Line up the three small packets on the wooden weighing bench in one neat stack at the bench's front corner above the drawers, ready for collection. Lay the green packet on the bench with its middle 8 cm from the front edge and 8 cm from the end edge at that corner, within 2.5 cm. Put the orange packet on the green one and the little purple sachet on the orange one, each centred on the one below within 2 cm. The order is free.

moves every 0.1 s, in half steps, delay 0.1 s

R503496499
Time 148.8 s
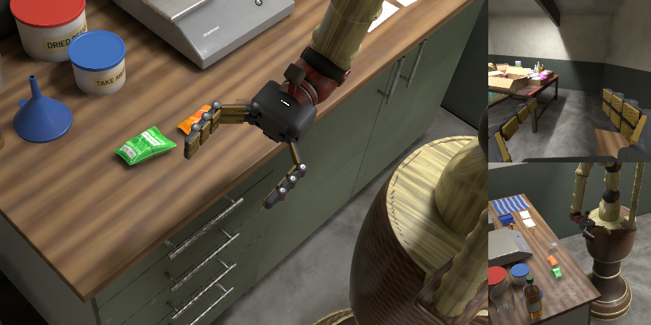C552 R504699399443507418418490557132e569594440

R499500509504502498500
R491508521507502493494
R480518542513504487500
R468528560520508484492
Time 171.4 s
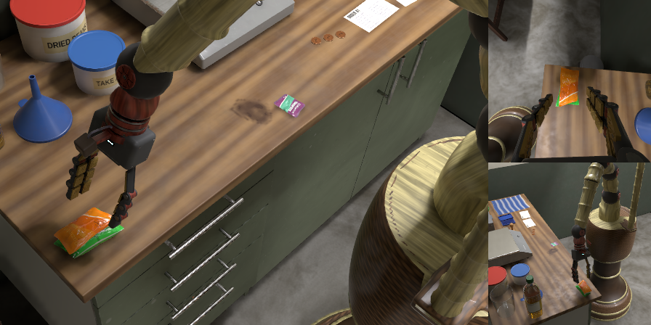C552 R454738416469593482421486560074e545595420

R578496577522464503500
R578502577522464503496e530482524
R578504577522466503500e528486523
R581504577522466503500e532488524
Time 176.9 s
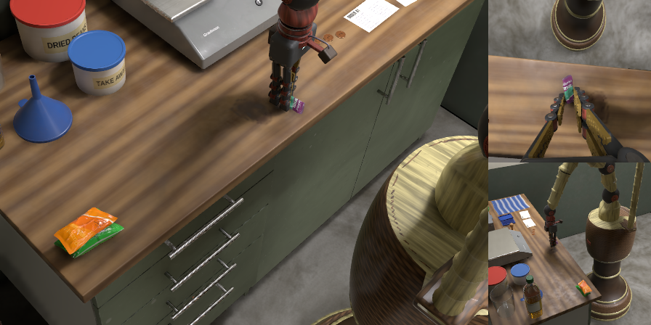C552 R535757498500600500441500420014e570598459

hold
hold
hold
hold
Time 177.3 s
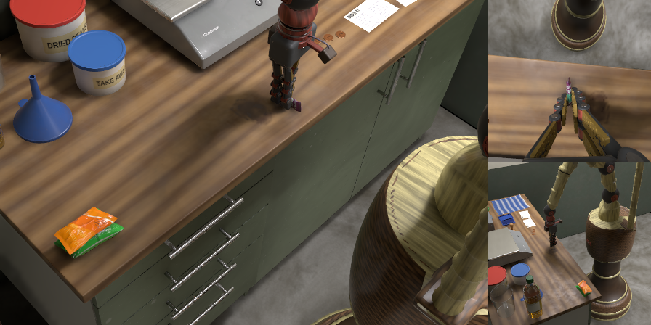C552 R535758499500600500441500420008e570598459

R501478498501504503500
R498456496499510504500
R490426489497520508500
R479414477493530510500
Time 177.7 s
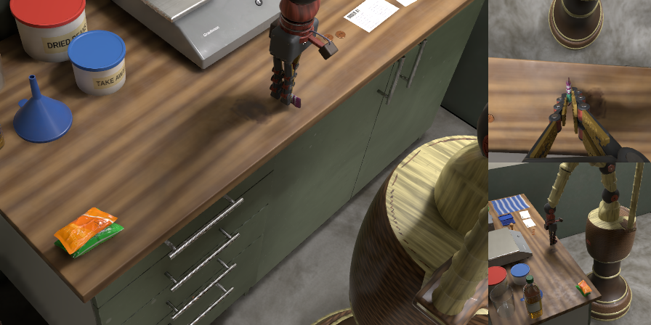C552 R534751498498600499435498424008e574593455

R461416460492536512500
R444430442492538512500
R432452429491538513500
R423470424491540513500
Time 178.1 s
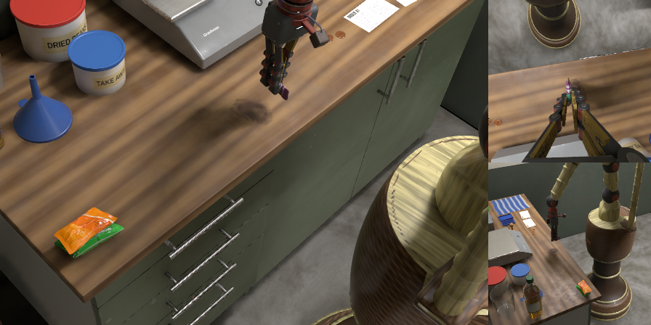C552 R526738489490599497420491440008e578587446

R423484421491540513500
R423488421490538515500
R424490419492538516500
R424490419492540516500
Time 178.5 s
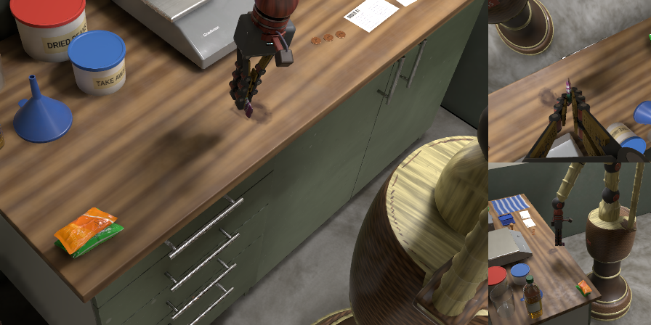C552 R511735474481598496409481464008e576585438

R422492418490540515500
R423492421491538513500
R426494423492538509500
R428494424493540503500
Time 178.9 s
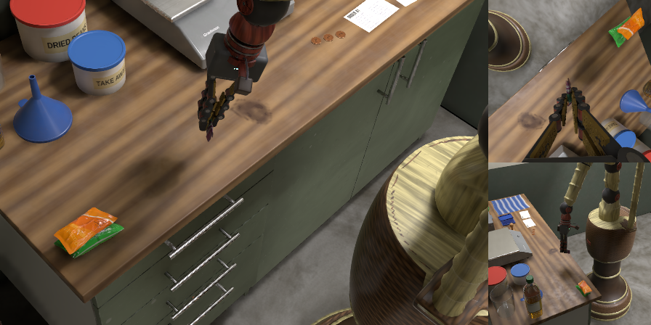C552 R495734459472596499404472491008e573584432

R431496426493540496500
R433496428492538490500
R433498430492538490500
R433496430492540490500
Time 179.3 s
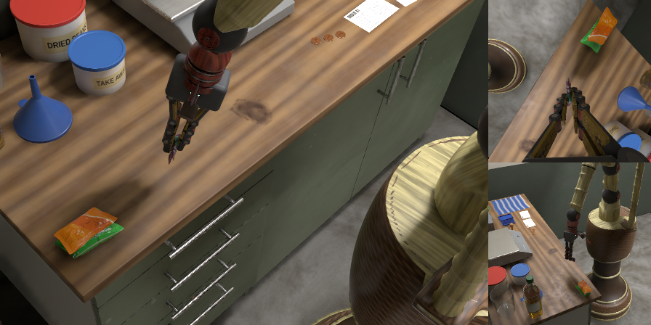C552 R481734444477597502404477518008e563584426

R436498430493540488500
R438498431493538488500
R438500431493538488500
R438502431493540488500
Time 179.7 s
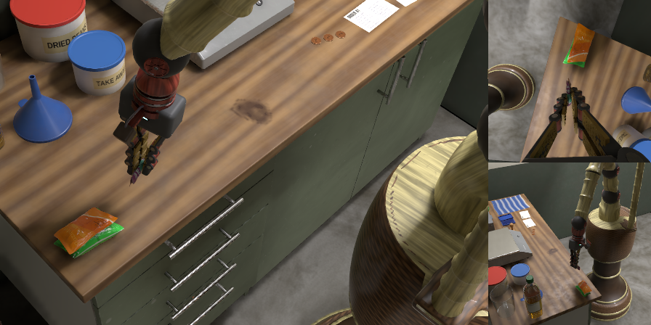C552 R468734430486599503411486544008e551589420

R438504434493538488500
R443512437493536488500
R451518447494532491500
R462524456494528494500
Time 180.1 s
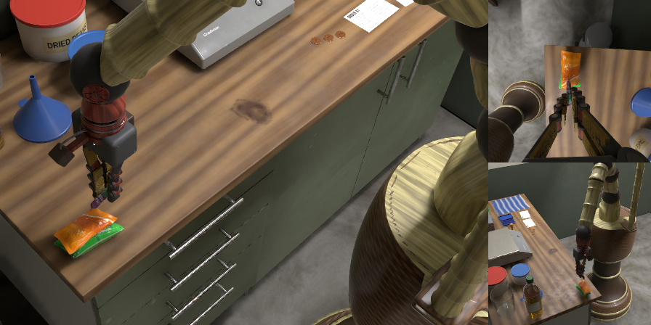C552 R455736417496600502425496566008e539597414

R475524469496520495500
R486522481498516496500
R495514492
hold
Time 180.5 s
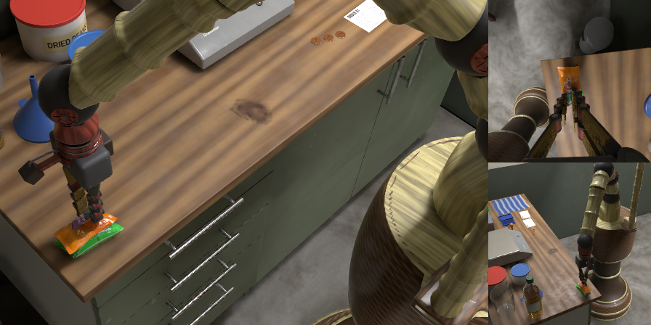C552 R450742412501600501435500576008e531604412

R503496499499500502500
hold
hold
R502504501
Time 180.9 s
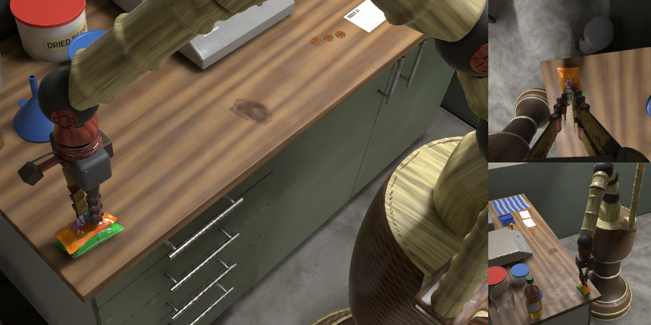C552 R450742411500600500435500576008e531605412

R502508501500500500509
hold
R503498499499498502518
R503494499499496502500
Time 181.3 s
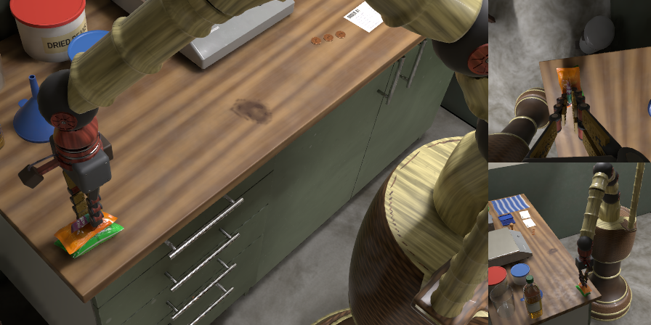C552 R450743412500600500435500576008e530605412

R504496501500496500527
hold
R503496499500498500536
hold
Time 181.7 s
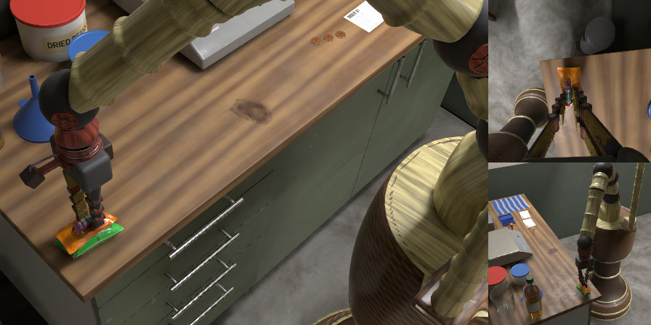C552 R450744412500600500433500574017e530605412

R503496499500496500533
hold
R502496501500498500523
R502490501
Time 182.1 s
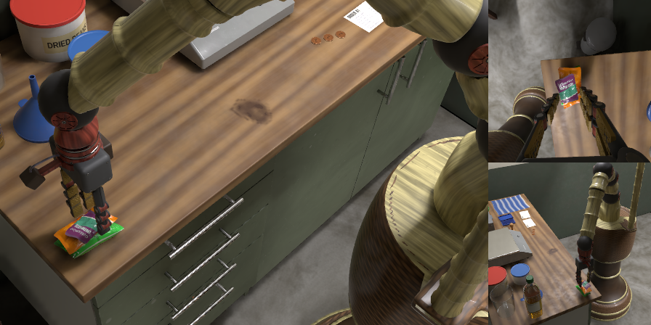C552 R450743412500600500432500573055e530606412

R503484499499498502507
R504474501499500504500
R504462501499500509507
R512440500497502515500
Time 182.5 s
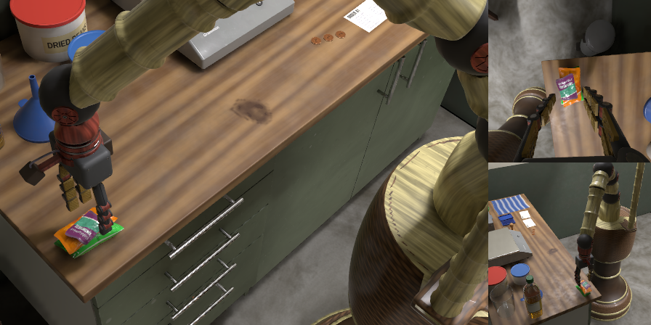C552 R450740412499600500432499573063e531604412

R523418498495502523513
R546406499491504528500
R569410497492504531514
R583424497492504531500
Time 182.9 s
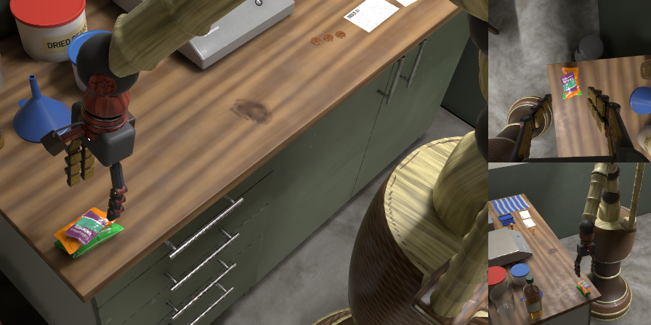C552 R457723411479598495434490575082e552587413

R582438496493504526508
R566456498494504520500
R543470500496502514500
R523486498
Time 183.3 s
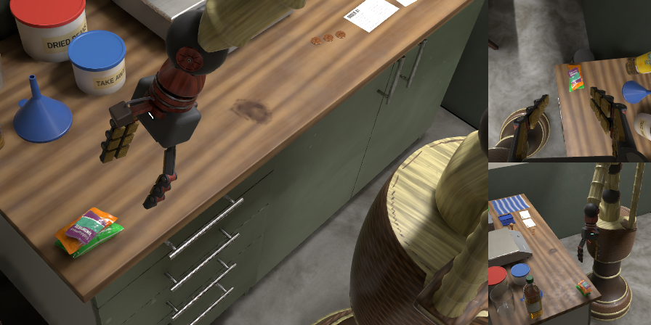C552 R470714411464593493438483577090e570579413

hold
hold
hold
hold
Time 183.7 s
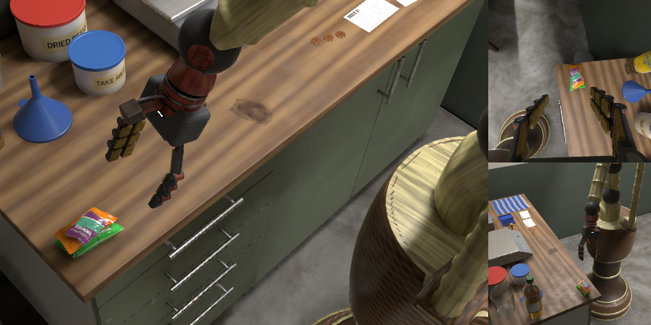C552 R471714411463593492438483577090e574578413

hold
hold
R504494501
hold
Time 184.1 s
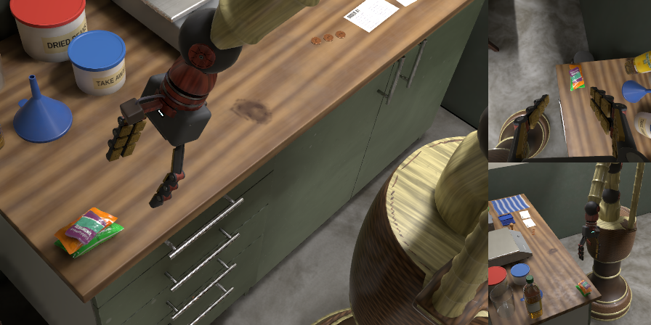C552 R471713411464593492438483577090e574578413

hold
hold
hold
hold
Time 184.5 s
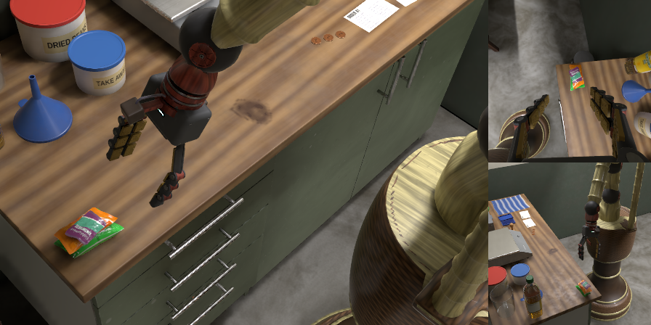C552 R472713411464593492438483577090e574578413

hold
hold
hold
hold
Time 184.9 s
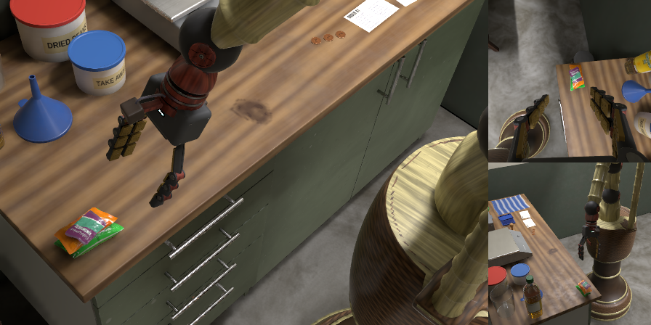C552 R472713411464593492438483577090e574578413

done
